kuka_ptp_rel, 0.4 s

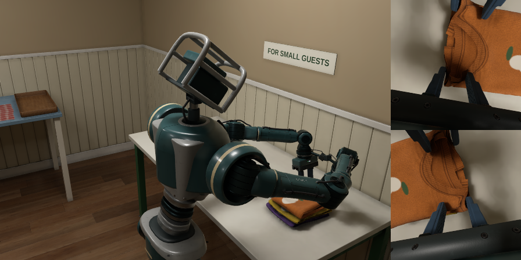R joints 70 20 -69 54 79 -83 -59, 599 -125 84, 0 25 -97, 100 -2 0, 40. L joints 74 -2 -72 35 77 -80 -57, 600 -8 78, -1 -23 -97, -100 2 1, 40. Torso joints 411. Base. Camera -488 -885 874, 47 80 -38, 86 -51 0

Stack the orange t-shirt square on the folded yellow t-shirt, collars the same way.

R: PTP_REL {A1 0.79, A2 0.13, A3 0.30, A4 0.52, A5 -2.71, A6 3.74, A7 -0.52}
R: GRIP(47.5)
L: PTP_REL {A1 0.94, A2 0.44, A3 -0.20, A4 1.01, A5 -2.52, A6 3.87, A7 -0.44}
L: GRIP(48.0)
